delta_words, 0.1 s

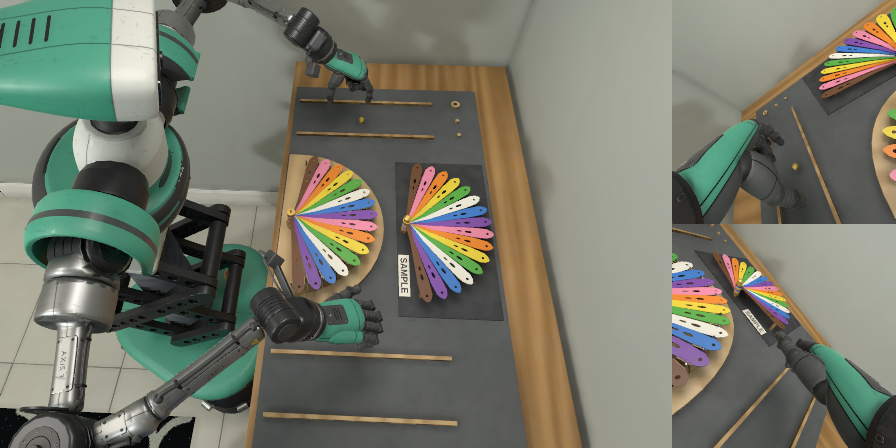R 2 843 295, -1 100 0, 95 1 31, 0, tips 65 96 80, 23 80 105, 4 84 111, -14 79 106, -32 69 91. L 30 837 873, 1 100 1, -100 1 -6, 53, tips 15 2 125, 15 -89 125, 6 -44 75, -10 -40 66, -22 -39 60. Base. Camera 1768, -1 85 53, 100 1 0

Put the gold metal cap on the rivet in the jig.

R right 0t500500500i500500500m500500500r500500500l500500500 L right 4 down 4 away 4 tipaway 4 ccw 2 close 13t500490500i500511500m500500500r500500501l500500500 B500500500
